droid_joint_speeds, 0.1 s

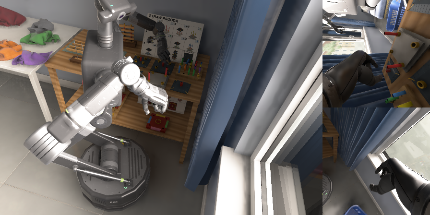R joints 80 121 -23 141 123 -82 28, 206 -336 1129, 0 0 -100, 100 9 0, 23, tips 15 20 125, 15 73 125, 7 44 74, -10 40 66, -22 39 59. L joints 31 93 -46 106 151 -57 -148, 377 338 892, 58 -37 -72, 47 88 -8, 15, tips 16 -25 124, 15 -67 125, 7 -44 70, -10 -41 62, -22 -40 56. Torso joints 249. Base. Camera 105 -950 1757, 14 70 -70, 99 -12 8

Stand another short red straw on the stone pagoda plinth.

[0.00, 0.00, 0.00, 0.00, 0.00, 0.00, 0.00, 0.76, 0.000, 0.000, 0.000, 0.000, 0.000, 0.000, 0.000, 0.000, 0.000, 0.000, 0.000, 0.000, 0.000, 0.000, 0.000, 0.35, -0.50, 0.42, -0.39, -0.73, -0.41, 1.48, 0.75, 0.000, 0.000, 0.000, 0.000, 0.000, 0.000, 0.000, 0.000, 0.015, 0.000, 0.000, 0.015, -0.002, 0.001, 0.014, 0.000, 0.000, 0.000, 0.00]
